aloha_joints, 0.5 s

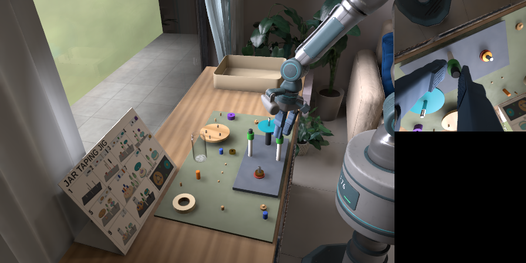R joints 25 8 136 19 31 19, 393 -124 150, 18 10 -98, 85 48 21, 24. Torso joints 228. Base. Camera 677 841 856, 1 -82 -57, -100 4 -8
[0.438, 0.134, 2.369, 0.333, 0.537, 0.337, 0.27, 0.228, 0.000, 0.000, 0.000]

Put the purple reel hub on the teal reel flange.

[0.452, 0.051, 2.270, 0.254, 0.718, 0.422, 0.53, 0.228, 0.000, 0.000, 0.000]
